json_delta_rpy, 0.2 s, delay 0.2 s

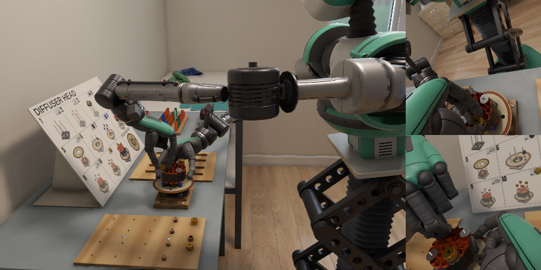R 526 91 879, 2 86 -50, 100 -2 1, 47, tips 16 4 124, 15 89 125, 6 44 74, -10 40 66, -21 39 59. L 547 134 932, 1 0 -100, 85 53 1, 7, tips 14 -35 124, 24 -58 126, 5 -56 124, -10 -43 56, -22 -41 51. Base. Camera 375 927 1296, 8 -94 -34, -100 -8 -2

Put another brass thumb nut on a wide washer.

{"right": {"grip": 0.51}, "left": {"position": {"x": 0.0, "y": 0.0, "z": -0.4}, "rotation": {"roll": 0.0, "pitch": -0.2, "yaw": 22.8}, "grip": 0.13, "thumb": {"thumb_x": 0.1, "thumb_y": 1.8, "thumb_z": 0.4}, "index": {"index_x": 0.2, "index_y": -1.9, "index_z": 0.3}, "middle": {"middle_x": 0.0, "middle_y": -2.3, "middle_z": 0.2}}}
